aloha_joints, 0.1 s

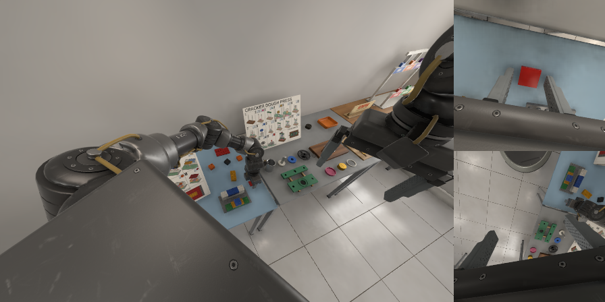R joints 156 3 -128 118 -29 44 -152, 383 -50 550, 0 0 -100, 0 100 0, 110. L joints 61 22 -100 67 -55 -17 -80, 534 201 16, 7 -5 -100, -52 -85 0, 50. Torso joints 834. Base. Camera 111 48 806, 50 40 -77, 62 -78 0
[1.065, 0.375, -1.753, 1.165, -0.953, -0.303, -1.390, 0.46, 2.719, 0.044, -2.232, 2.063, -0.508, 0.774, -2.656, 1.00, 0.834, 0.000, 0.000, 0.000]

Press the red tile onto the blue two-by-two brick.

[1.062, 0.375, -1.754, 1.164, -0.949, -0.305, -1.392, 0.46, 2.719, 0.044, -2.232, 2.063, -0.508, 0.774, -2.656, 1.00, 0.834, 0.000, 0.000, 0.000]
